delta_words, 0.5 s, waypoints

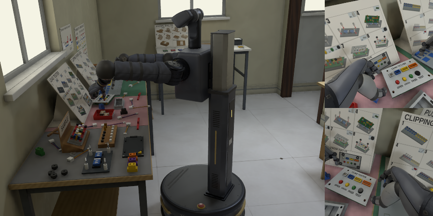R -388 588 2011, -4 91 -42, -99 1 11, 30, tips 15 16 125, 15 77 126, 6 43 74, -10 40 66, -22 39 60. L -412 593 1818, 6 91 42, 99 0 -14, 30, tips 15 -16 124, 15 -77 125, 7 -43 74, -10 -40 66, -21 -39 59. Base. Camera 659, -1 35 94, 100 4 0

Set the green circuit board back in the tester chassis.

R down 20 tipaway 0 close 1t499500500m500500499r500500500l500500500 L down 14 away 2 open 1t500500500m500500499r500500500l500500500 B500500501
